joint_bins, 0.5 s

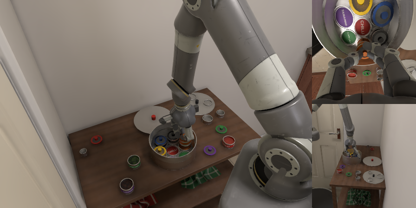R joints 14 37 -13 127 -1 17 8, 419 -215 91, -3 -13 -99, 76 -64 6, 10, tips 0 -15 174, 30 5 174, 0 19 179, -30 95 176. Torso joints 918. Base. Camera 125 445 870, 42 -64 -64, -85 -52 -4

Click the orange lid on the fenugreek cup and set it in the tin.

131 139 132 125 132 119 130 0 128 128 128 128 128 128 128 128 128 128 128 128 128 128 128 128
